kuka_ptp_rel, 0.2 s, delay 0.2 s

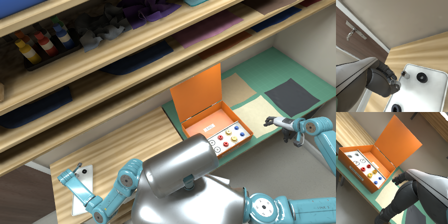R joints 90 77 -76 106 105 -63 -24, 471 -327 263, 0 0 -100, 63 78 0, 96, tips 15 -12 123, 21 106 124, 4 106 125. L joints -33 24 82 90 29 -69 26, -11 757 64, 0 0 -100, 6 -100 0, 13, tips 16 -34 124, 21 -61 125, 4 -61 126. Torso joints 307. Base. Camera -56 -77 1178, 48 29 -83, 29 -94 -16

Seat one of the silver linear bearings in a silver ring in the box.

L: PTP_REL {A1 1.51, A2 -1.52, A3 -3.61, A4 8.09, A5 -2.48, A6 -3.98, A7 3.24}
L: GRIP(0.0)
L: SET_thumb({thumb_x -0.8, thumb_y -4.7, thumb_z -1.9})
L: SET_index({index_x -0.1, index_y 2.1, index_z -1.1})
L: SET_middle({middle_x 0.1, middle_y 1.0, middle_z -1.0})
